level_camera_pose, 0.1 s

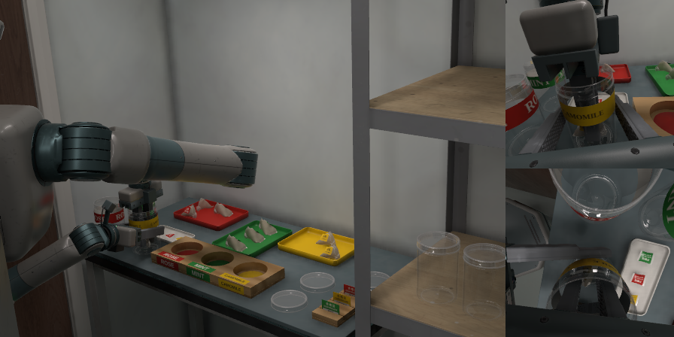R -351 829 1899, 0 100 0, 58 0 82, 24. L -345 799 1912, 45 27 85, 88 0 -47, 79. Base. Camera 871, -2 32 95, 100 6 0
R412707725500600500558500582024 L414700728545527585588500453079 B500500500

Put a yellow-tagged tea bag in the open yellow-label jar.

R412707725500600500558500582034 L414700728545527585588500453065
